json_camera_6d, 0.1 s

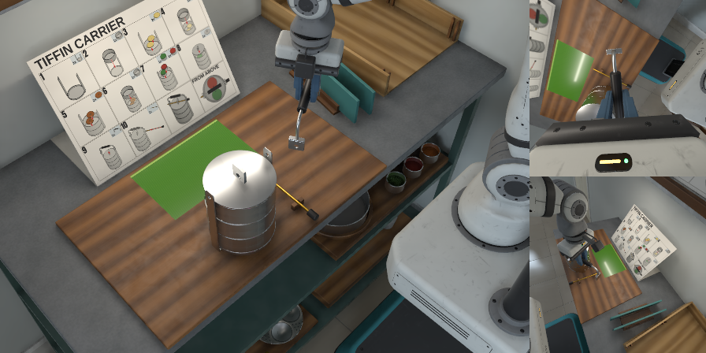R 77 -154 1169, 0 61 79, 97 19 -15, 17. Base. Camera 1105, 0 -62 -79
{"arm": {"position": [0.077, -0.154, 1.169], "rotation": [0.247, -0.766, 0.594, 0.969, 0.194, -0.153], "gripper": 0.017}, "base": [0.000, 0.000, 0.000]}

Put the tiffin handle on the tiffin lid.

{"arm": {"position": [0.050, -0.141, 1.142], "rotation": [0.411, -0.721, 0.558, 0.912, 0.323, -0.254], "gripper": 0.000}, "base": [0.000, 0.000, 0.000]}
